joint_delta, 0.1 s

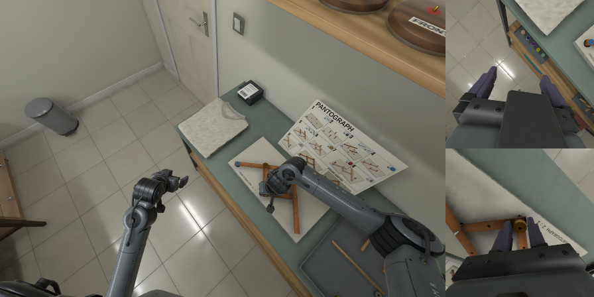R joints 55 32 -86 90 -73 -30 134, 413 -150 53, 0 0 -100, -15 99 0, 33. L joints -27 -1 4 132 -5 -77 2, 368 261 157, 47 2 -88, 1 -100 -2, 94. Torso joints 569. Base. Camera 220 14 860, 42 10 -90, 23 -97 0

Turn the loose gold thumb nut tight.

R530500457507519522247500 L500499501501499499499500 B500500500
